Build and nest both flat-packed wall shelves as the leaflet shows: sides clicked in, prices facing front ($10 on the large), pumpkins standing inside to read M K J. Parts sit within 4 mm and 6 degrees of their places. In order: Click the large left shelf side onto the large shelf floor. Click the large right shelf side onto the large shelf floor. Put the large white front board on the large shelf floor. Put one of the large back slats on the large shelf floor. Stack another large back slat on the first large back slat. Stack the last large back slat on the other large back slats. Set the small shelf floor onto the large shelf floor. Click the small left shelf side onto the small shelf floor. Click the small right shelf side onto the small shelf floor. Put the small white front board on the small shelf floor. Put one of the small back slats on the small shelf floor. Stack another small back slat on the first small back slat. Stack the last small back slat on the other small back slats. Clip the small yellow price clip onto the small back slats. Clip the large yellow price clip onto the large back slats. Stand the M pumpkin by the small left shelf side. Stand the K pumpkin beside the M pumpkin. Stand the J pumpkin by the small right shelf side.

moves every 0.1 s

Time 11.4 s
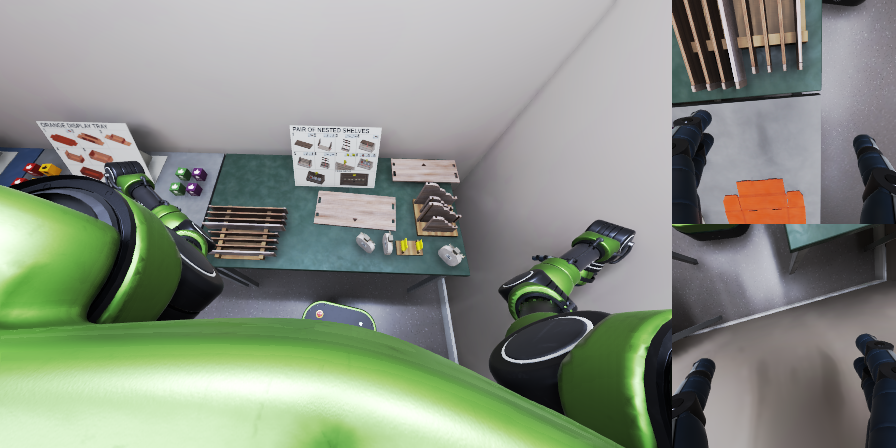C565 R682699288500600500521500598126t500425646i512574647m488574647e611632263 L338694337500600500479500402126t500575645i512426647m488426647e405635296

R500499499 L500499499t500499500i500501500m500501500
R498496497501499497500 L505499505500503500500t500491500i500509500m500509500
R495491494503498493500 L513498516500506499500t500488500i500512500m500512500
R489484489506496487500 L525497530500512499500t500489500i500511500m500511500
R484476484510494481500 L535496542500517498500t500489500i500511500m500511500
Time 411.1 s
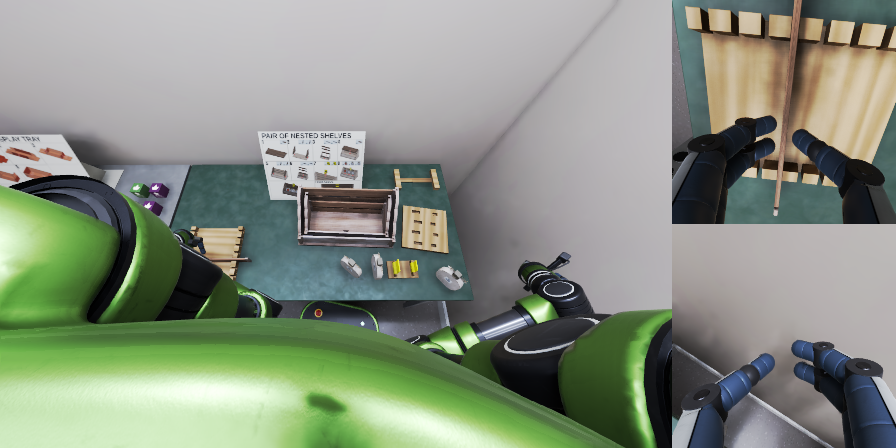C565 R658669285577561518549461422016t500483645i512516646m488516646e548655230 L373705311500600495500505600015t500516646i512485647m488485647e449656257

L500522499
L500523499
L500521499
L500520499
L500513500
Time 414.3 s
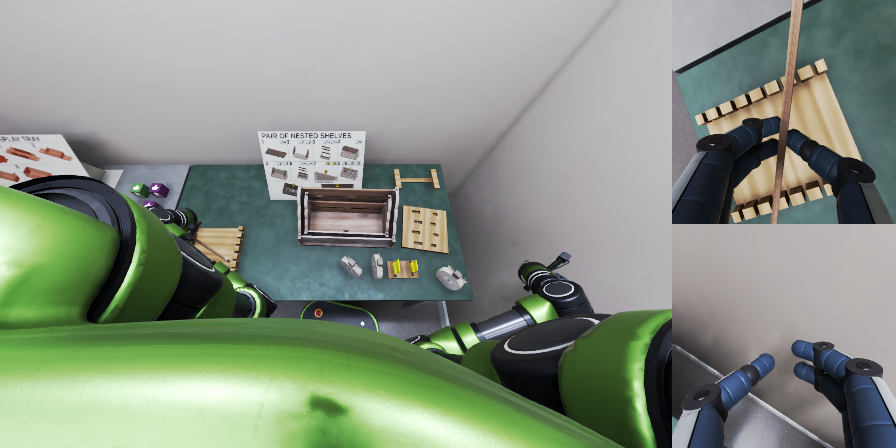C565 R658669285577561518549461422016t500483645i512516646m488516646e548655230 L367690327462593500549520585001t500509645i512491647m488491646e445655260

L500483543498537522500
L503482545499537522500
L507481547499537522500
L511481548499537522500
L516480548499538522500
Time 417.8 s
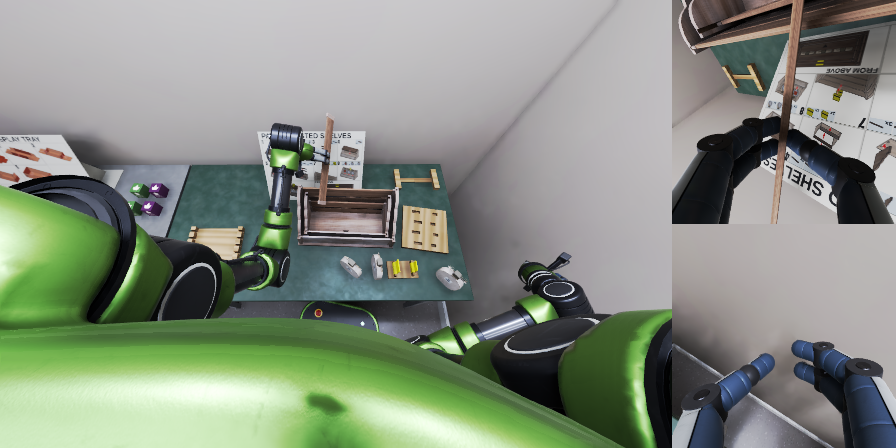C565 R658669285577561518549461422016t500483645i512516646m488516646e547655229 L490661387561573530423547542001t500509645i512491647m488491646e454650287

L534501475502538522500
L531500476502537522500
L529500476502537522500
L526499476502537522500
L524497477502537522500
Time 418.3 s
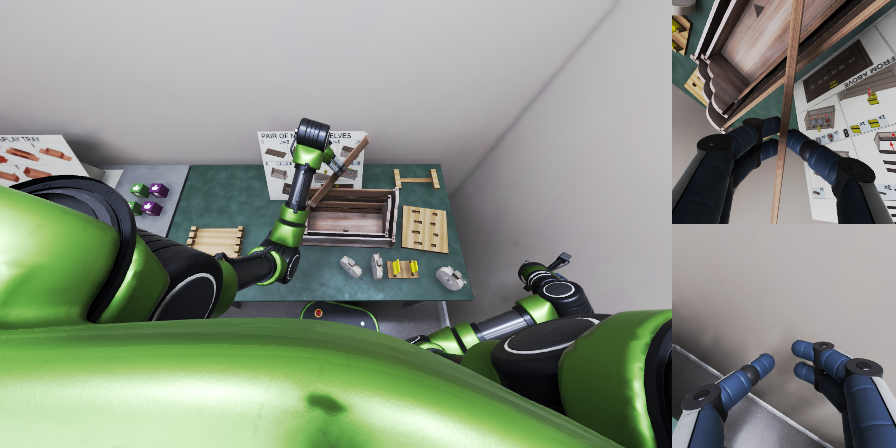C565 R658669285577561518549461422016t500483645i512516646m488516646e547655229 L502662377545589504444524579001t500509645i512491647m488491646e461649290

L521495478503536523500
L520494479503536523500
L518494480504536523500
L516498481503534522500
L512515485503528517500
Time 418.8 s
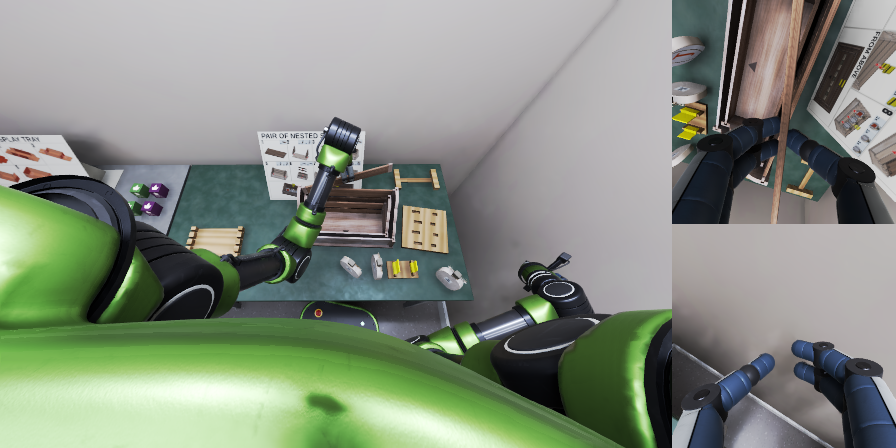C565 R658669285577561518549461422016t500483645i512516646m488516646e547655229 L510661369512599493485509598001t500509645i512491647m488491646e468647290

L508533489502520512500
L504543493501511507500
L501542496
L500529498
hold
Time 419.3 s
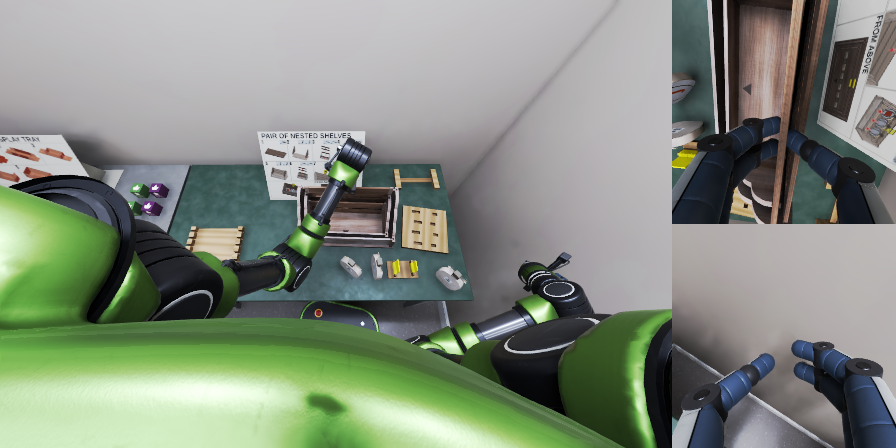C565 R658669285577561518549461422016t500483645i512516646m488516646e547655229 L512674366499600493501507600001t500509645i512491647m488491646e467649285

hold
hold
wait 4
L498499500
L497499500
hold
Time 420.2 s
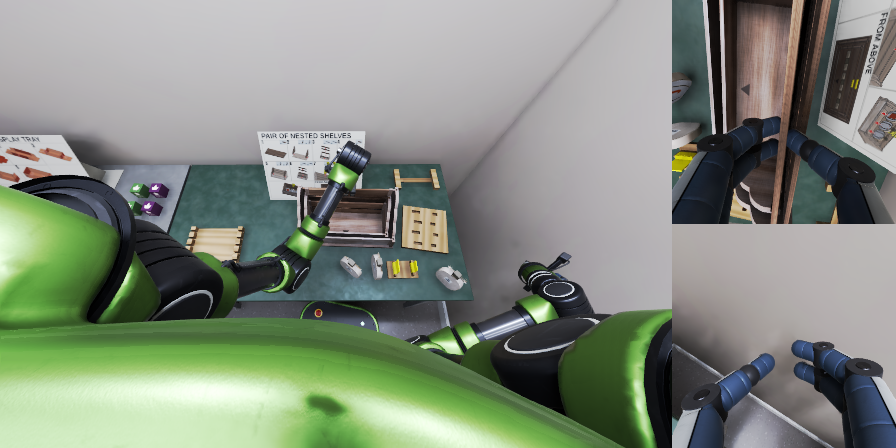C565 R658669285577561518549461422016t500483645i512516646m488516646e547655229 L512676366500600494501506600001t500509645i512491647m488491646e467649285

hold
L499499499
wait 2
L499502499498502501500
L499504499495503501500
hold
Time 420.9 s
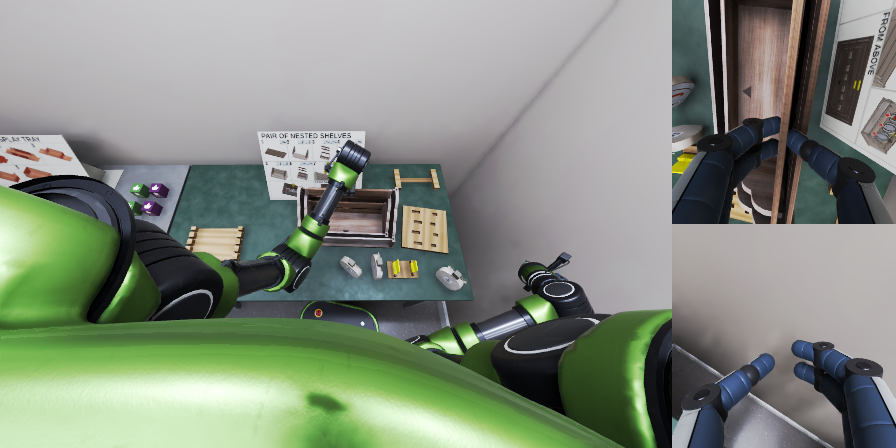C565 R658669285577561518549461422016t500483645i512516646m488516646e547655230 L511677366499600491503509600001t500509645i512491647m488491646e467649285

hold
hold
hold
L499503499
L499506499
L499509500
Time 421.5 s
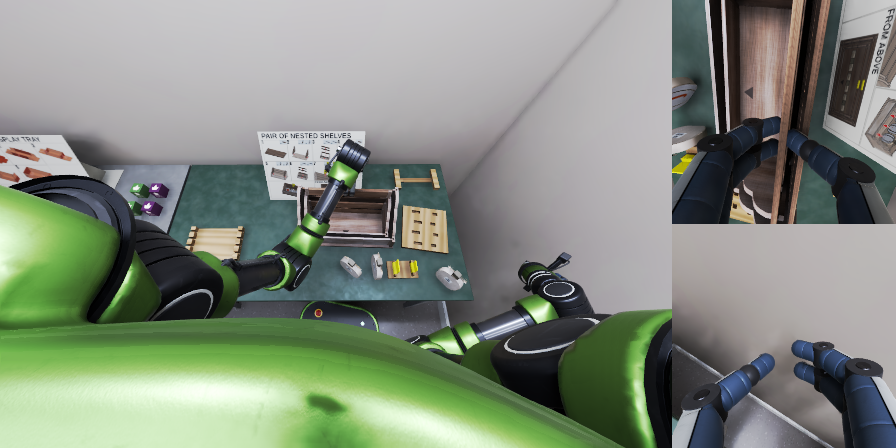C565 R658669285577561518549461422016t500483645i512516646m488516646e547655230 L511678366499599489504511599001t500509645i512491647m488491646e467649286

L499509500
L499507499
hold
L499501499
Lt500483492i500518491m500517491
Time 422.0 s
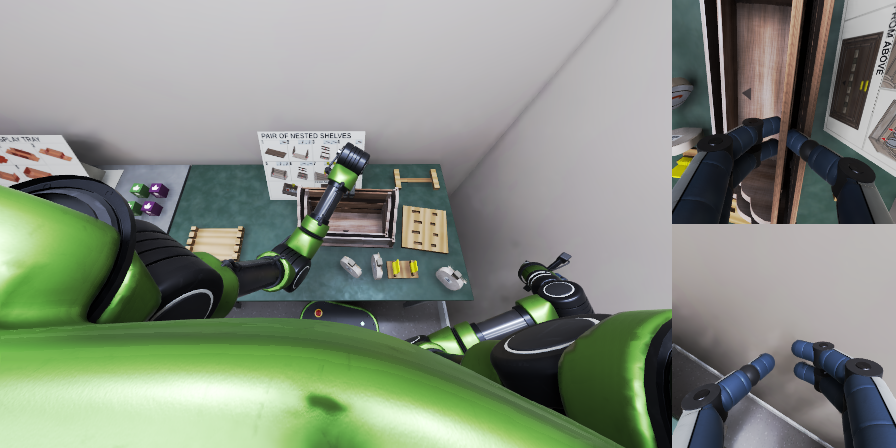C565 R658669285577561518549461422016t500483645i512516646m488516646e547655230 L511680366499599489504511599001t500509645i512491647m488491646e467649285

hold
hold
L499501495506500499500
L499501491510501498500
L499501490510501498500
hold
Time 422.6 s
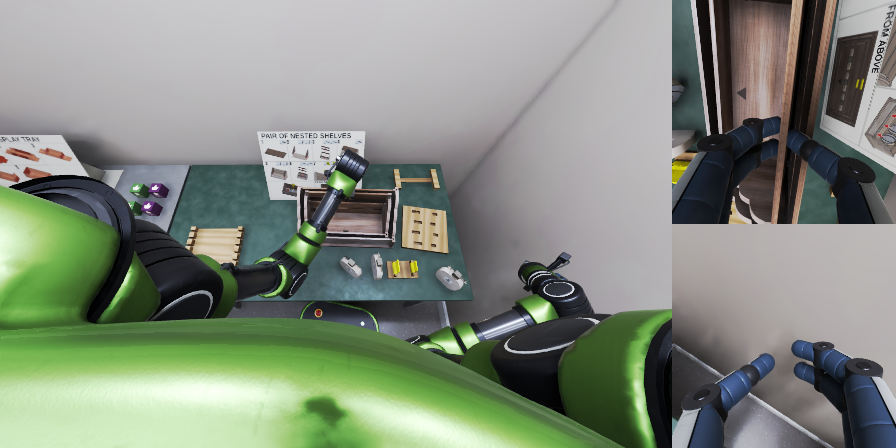C565 R658669285577561518549461422016t500483645i512516646m488516646e547655229 L511681365500600497504503600001t500509645i512491647m488491646e464651280

L499502497
L499503501501500500500
hold
hold
L499500500
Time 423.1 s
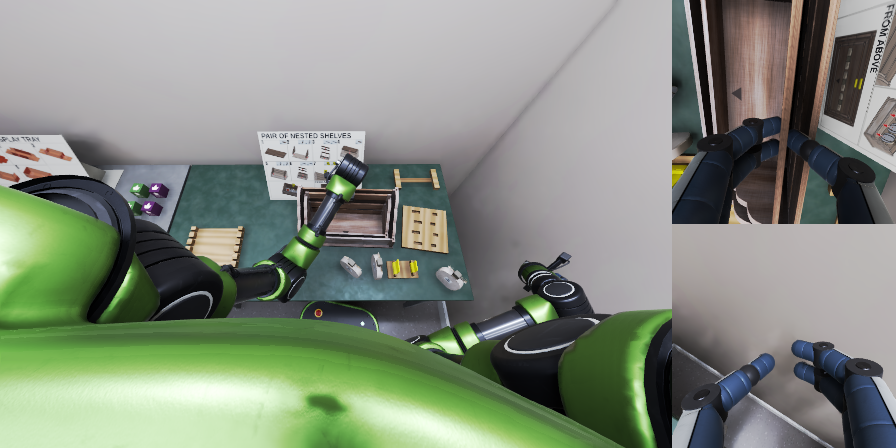C565 R658669285577561518549461422016t500483645i512516646m488516646e547655229 L511682365500600500505500600001t500509645i512491646m488491646e464652279

hold
hold
L499500499504500500500t500491496i500509496m500508496
L499500498509500500500t500499500i500501500m500501500
L499500497514500499500t500499500i500501500m500501500
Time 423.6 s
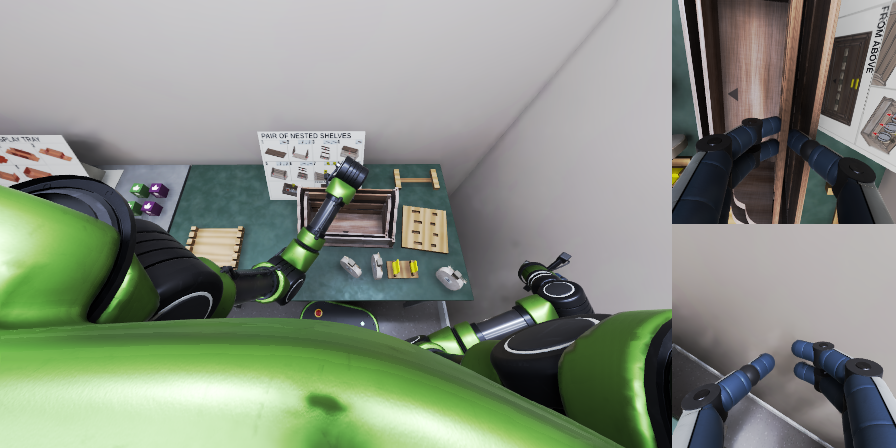C565 R658669285577561518549461422016t500483645i512516646m488516646e547655229 L511682365500600505504495600003t500510646i512490647m488490646e463652278

L500499496517500499500t500499500i500501500m500501500
L499500496519500499500t500499499
L499500496520500499500
L499499497520500499500t500498499i500502499m500502499
L499499497520500499500t500497499
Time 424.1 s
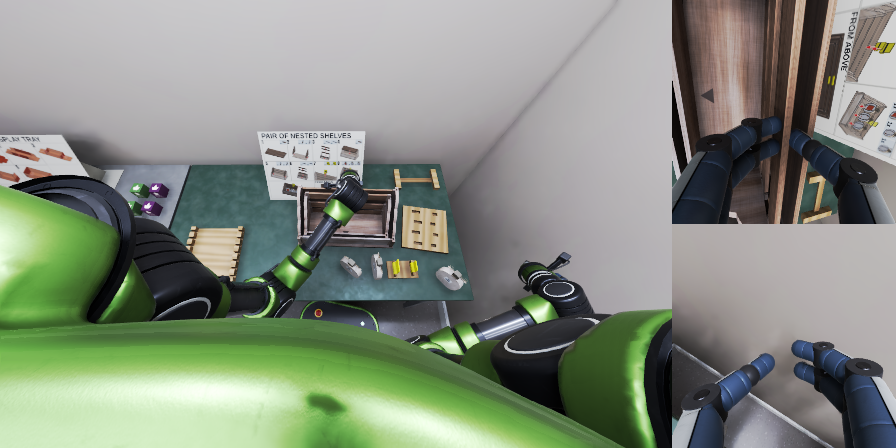C565 R658669285577561518549461422016t500483645i512516646m488516646e547655230 L511682364501595530504470595005t500512646i512489647m488490646e457655267

L499499497520500499500i500503499m500503499
L499500497520500499500t500496499
L499500497520500499500t500495498
L499500497520500499500i500504499
L499500497520500499500t500494497i500504498m500504498
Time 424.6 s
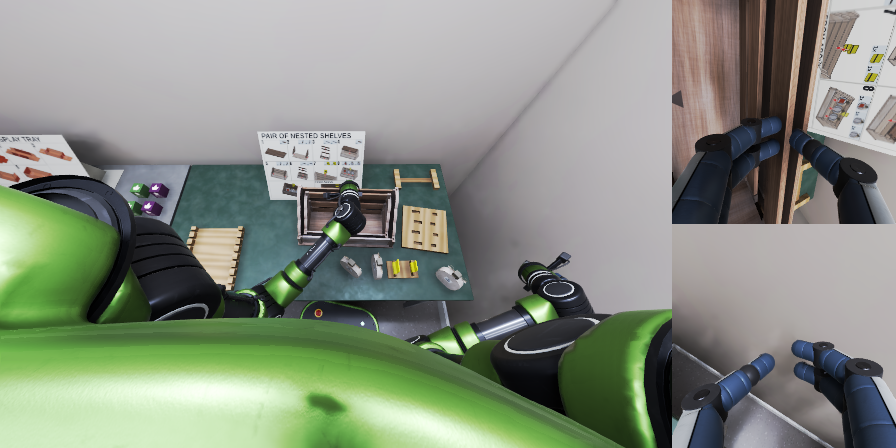C565 R658669285577561518549461422016t500483645i512516646m488516646e547655230 L511682364502583555503445583006t500512646i512489647m488490646e450656259

L499500496519500499500t500493497i500505498
L499500496520501499500
L500500496520501499500t500491497m500505499
L500501497519501499500t500493497i500503499m500501500
L500501497516500499500t500494497i500503499m500501500
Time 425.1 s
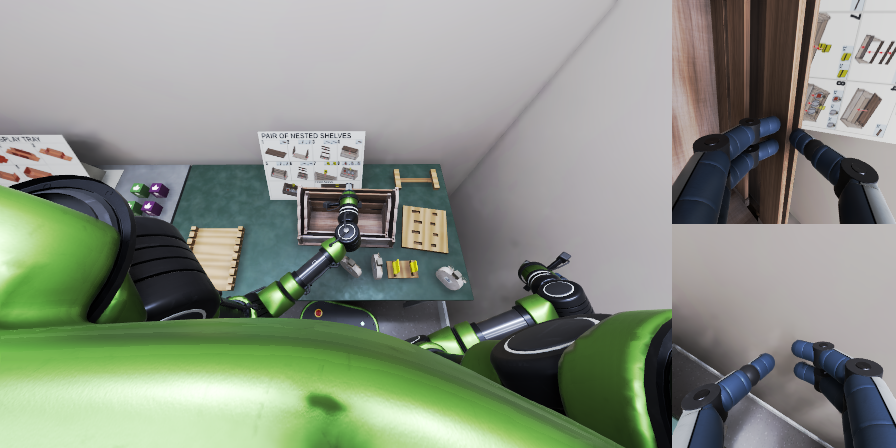C565 R658669285577561518549461422016t500483645i512516646m488516646e548655230 L511682363503566575503425566007t500512646i512488647m488488646e444655254

L499501498511500499500t500495498i500503499m500501500
L499500499506500500500t500501500m500501500
Lt500502501
L499500499
L499502498
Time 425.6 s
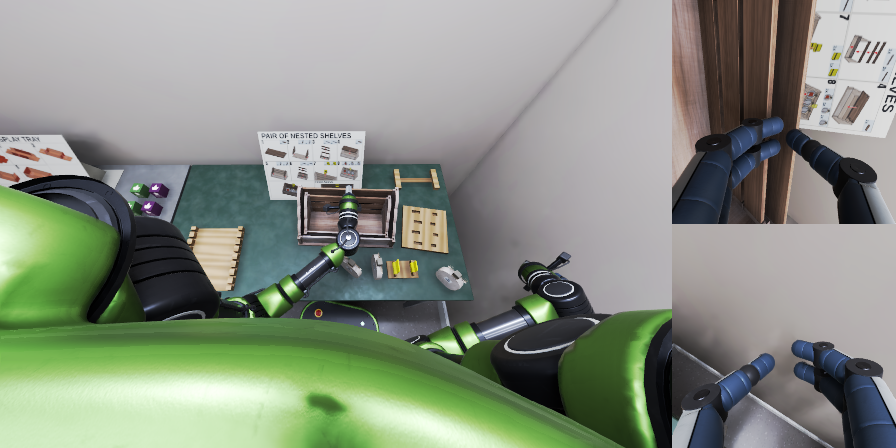C565 R658669285577561518549461422016t500483645i512516646m488516646e547655230 L511682363503561579503421561003t500511645i512491646m488490646e443655253

L499505498
L499507498
L499508498
L500509499
L500511499
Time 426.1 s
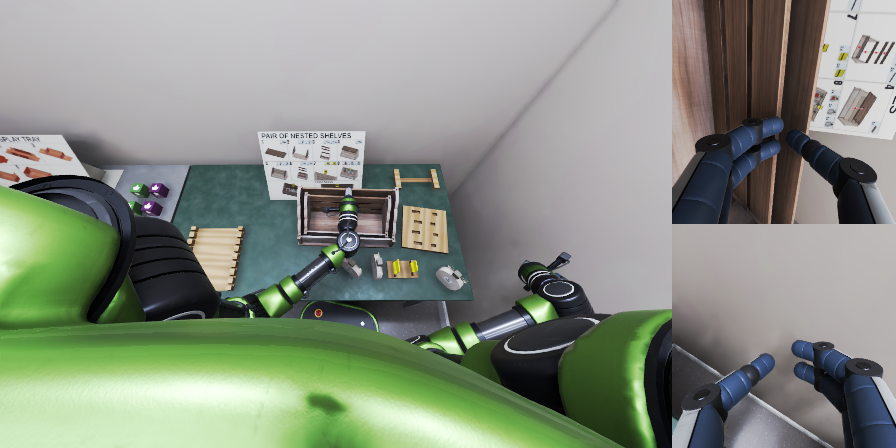C565 R658669285577561518549461422016t500483645i512516646m488516646e547655230 L511685363503561579503421561003t500511645i512492646m488490646e443655253

L499511499
L499511499i500497501
hold
Li500491504
Li500488506
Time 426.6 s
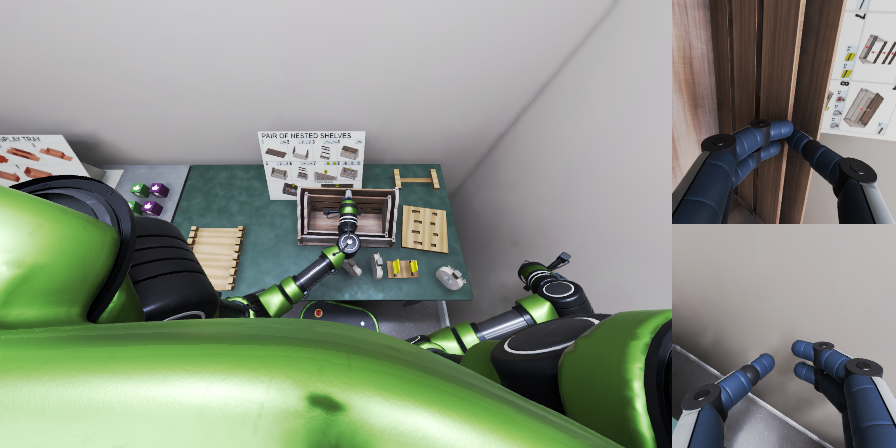C565 R658669285577561518549461422016t500483645i512516646m488516646e548655230 L511687363503560580503420560000t500511645i512499642m488490646e444655253

L499503501i500487507
Li500485507
Li500484508
L499502499t500505500i500475508m500495501
L499500496i500471508
L499495491i500469508m500496500
L499484486t500502500i500498499m500498500
L498478482i500510497
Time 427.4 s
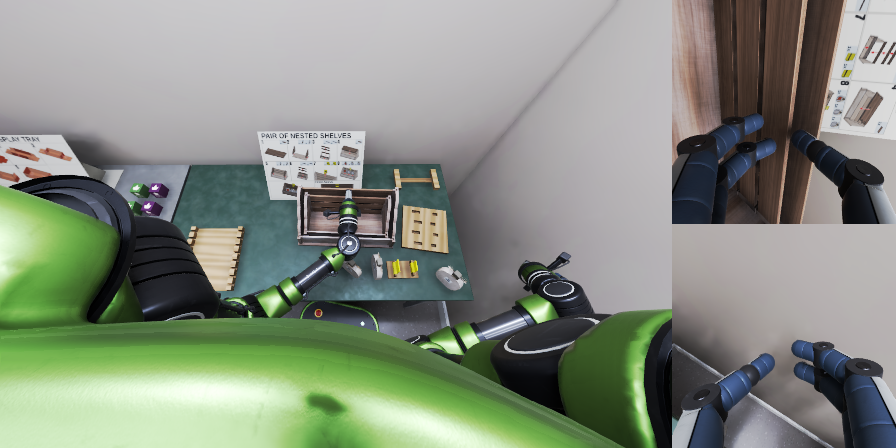C565 R658669285577561518549461422016t500483645i512516646m488516646e547655229 L511686360503561579503421561019t500516645i512473650m488486647e442655252

L498477481i500512497
L498481485
L499488491
hold
hold
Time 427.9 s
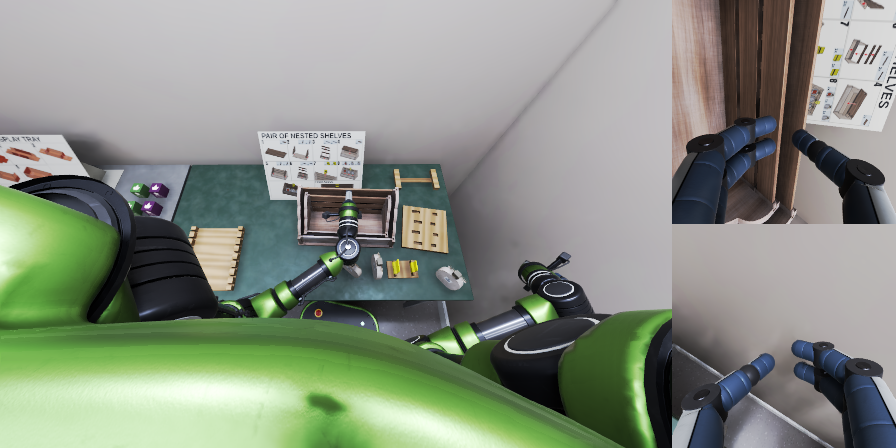C565 R658669285577561518549461422016t500483645i512516646m488516646e548655230 L511680355503561579503421561014t500516645i512484647m488485647e439655250

hold
hold
R488499505499497503500 L487498499499496497500
R476499512497493507500 L473496499498491494500
R461499520495489511500 L454494499496485490500
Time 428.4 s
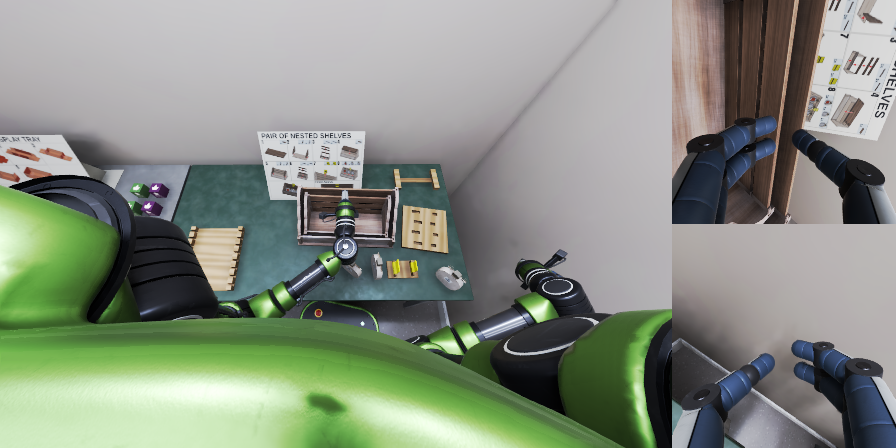C565 R654669287574564520553462424016t500483645i512516646m488516646e547655230 L506679355501562579496422562014t500516645i512484647m488485647e438655249

R450500526493486514500 L441493499495481487500
R443500529492484516500 L433493497494477485500
R440500531491482518500 L430493495493475484500
R439500532491482518500 L429493494493473484500
R441501531491482518500 L429493493493471484500
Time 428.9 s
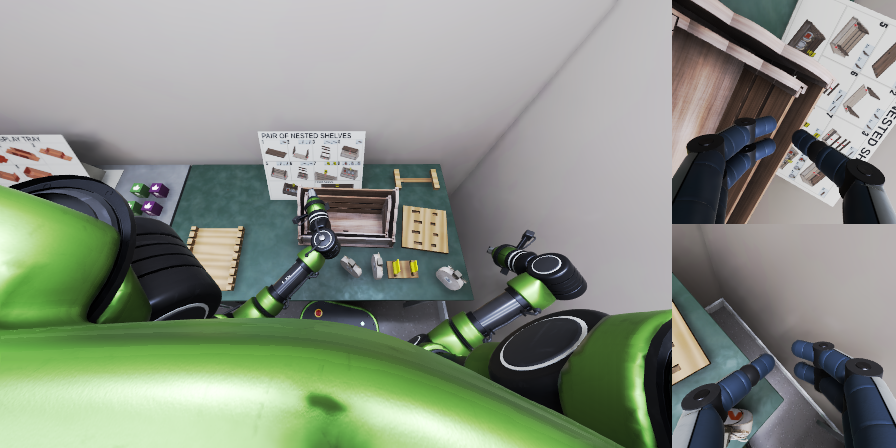C565 R631670300553581526576469443016t500483645i512516646m488516646e551655230 L480677354492570571461432562014t500516645i512484647m488485647e433653241

R447501528492484516500 L429494492493470483500
R457500522494487514500 L428495492494469483500
R471500514496492510500 L428497492494467483500
L428498493494466483500
L428499494494466483500
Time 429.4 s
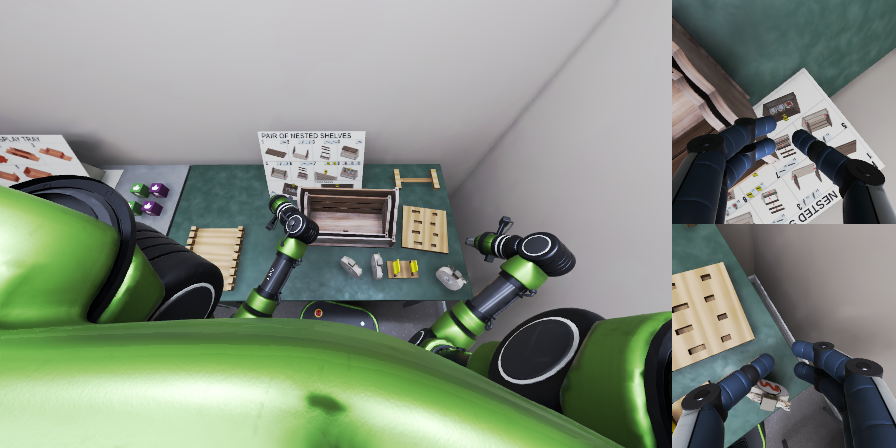C565 R617670307537589526587477456016t500483645i512516646m488516646e555656232 L451675351481579558423451541014t500516645i512484647m488485647e437652235

R498500500500499501500 L427499495495466483500
L427499495496468483500
L427499494498469483500
L427499492500471484500
L427499489502472485500
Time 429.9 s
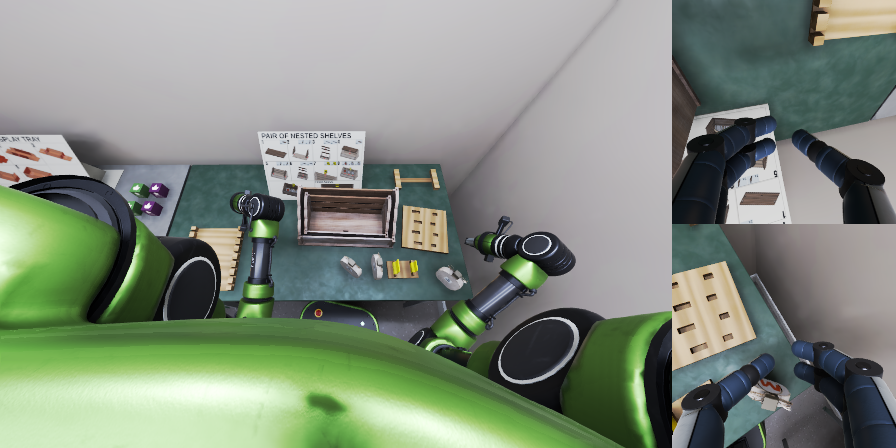C565 R617670307536590526587478457016t500483645i512516646m488516646e556656233 L422676349479586547404474505014t500516645i512484647m488485647e447654238

L428500484504474486500
L429500479505476486500
L430501474507477487500
L431501470508477487500
R500499499 L433502468509477487500
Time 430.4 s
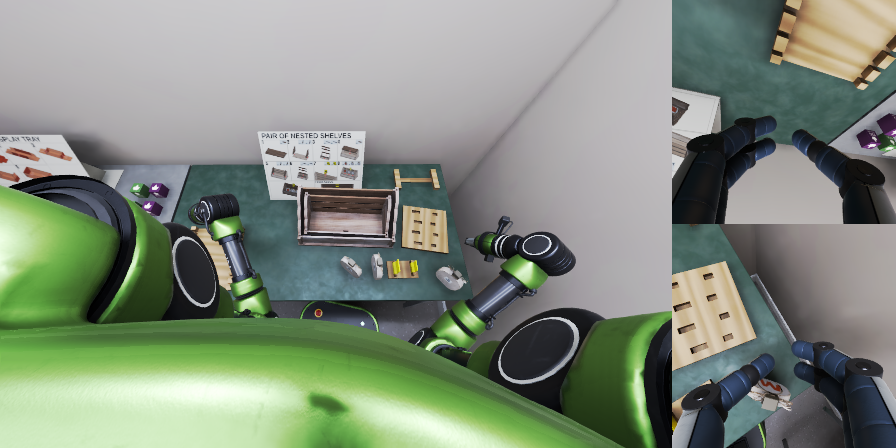C565 R617670307536590526587478457016t500483645i512516646m488516646e556656233 L394676340482586547404495472014t500516645i512484647m488485647e454654243

L436502468509477488500
L444502471508480489500
L455501475506484492500
L471500483504489495500
L485500490
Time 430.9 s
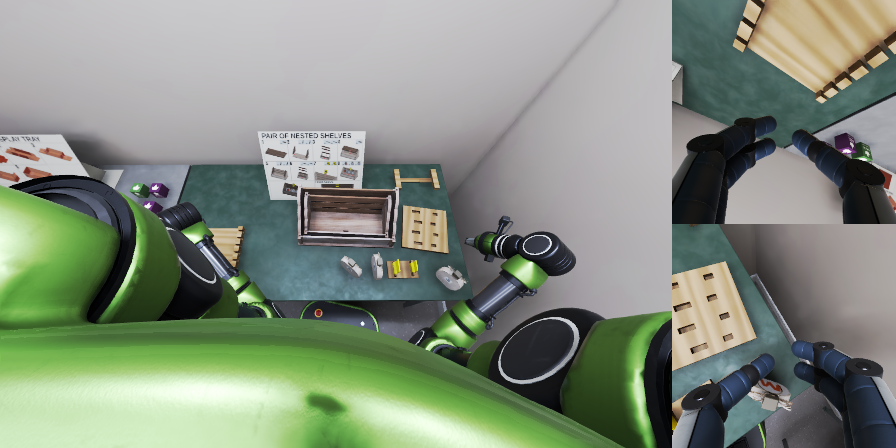C565 R617670307536590526587478457016t500483645i512516646m488516646e556656233 L375677330481584551414511451014t500516645i512484647m488485647e456655249

hold
hold
hold
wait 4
L501499499
hold
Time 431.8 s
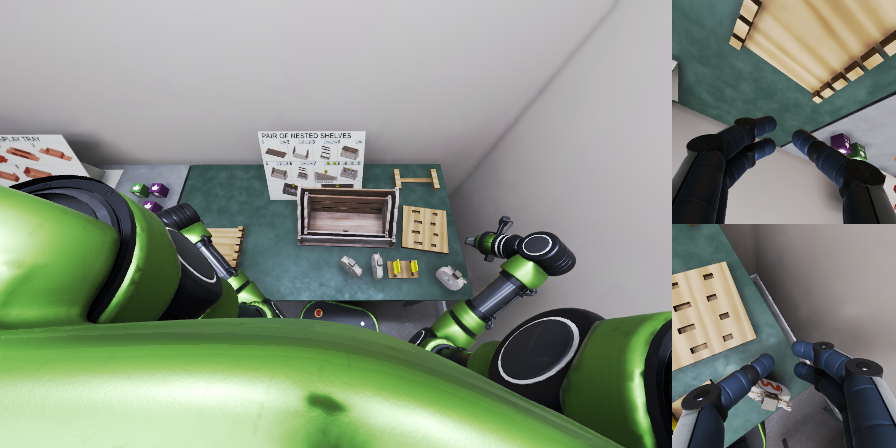C565 R617670307536590526587478457016t500483645i512516646m488516646e556656233 L375677330481584551414511450014t500516645i512484647m488485647e455655250

hold
hold
R500499499
R500495499e500497500 L500496499e500497500
R500489499e500490500 L500489499e500490500
R500480499e500481500 L500480499e500481501
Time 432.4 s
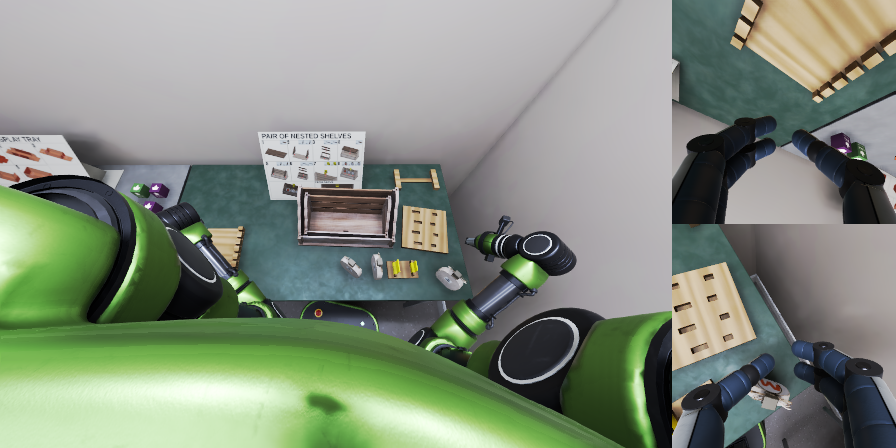C565 R617670307536590526587478457016t500483645i512516646m488516646e556655233 L375677330481584551414511450014t500516645i512484647m488485647e455655250

R500472499e501475501 L500472499e499475501
R500466499e502472502 L500467498e498473502
R499467499e501472501 L499468498e499472502
R499468499e501472501 L499468499e499472501
R499471499e500472500 L500471499e499472501
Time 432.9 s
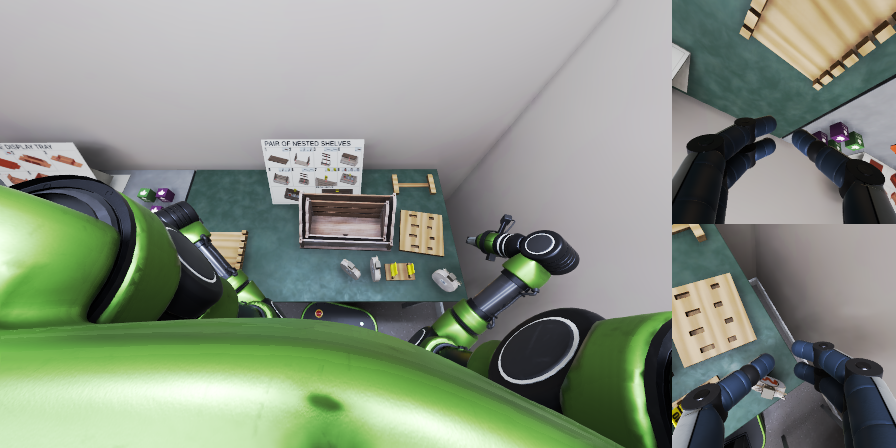C565 R617668307536589526587478457016t500483645i512516646m488516646e557656233 L375675330481584551414511450014t500516645i512484647m488485647e455655250

R500473499e500472500 L500472499e500472500
R500473499e499472500 L500473499e500472500
R500472499e500472500 L500472499e500472500
R500471498e500472500 L500471499e500472501
R500473498e499472499 L500473499e500472500
